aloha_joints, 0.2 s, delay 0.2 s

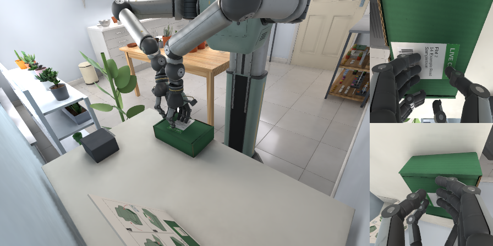R joints 99 45 -125 127 -36 -23 -18, 462 -102 902, 31 35 -88, -95 10 -29, 17, tips 0 -18 144, 23 16 147, 0 16 146, -23 16 146. L joints 102 0 -121 99 -58 3 10, 462 -33 888, 8 0 -100, 100 5 8, 42, tips 0 34 145, 23 -27 145, 0 -26 146, -23 -28 146. Torso joints 772. Base. Camera 948 490 1386, -58 -57 -58, -66 75 -9
[1.777, 0.008, -2.108, 1.729, -1.020, 0.045, 0.181, 0.33, 0.000, 0.034, 0.145, 0.023, -0.027, 0.145, 0.000, -0.026, 0.146, -0.023, -0.028, 0.146, 1.722, 0.787, -2.178, 2.214, -0.635, -0.405, -0.320, 0.13, 0.000, -0.018, 0.144, 0.023, 0.016, 0.147, 0.000, 0.016, 0.146, -0.023, 0.016, 0.146, 0.772, 0.000, 0.000, 0.000]

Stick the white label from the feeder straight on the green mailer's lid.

[1.765, 0.022, -2.106, 1.812, -1.025, -0.008, 0.235, 0.43, 0.000, 0.033, 0.145, 0.023, -0.042, 0.149, 0.000, -0.038, 0.148, -0.023, -0.039, 0.148, 1.713, 0.786, -2.181, 2.211, -0.626, -0.406, -0.326, 0.13, 0.000, -0.018, 0.144, 0.023, 0.033, 0.151, 0.000, 0.017, 0.146, -0.023, 0.016, 0.146, 0.771, 0.000, 0.000, 0.000]
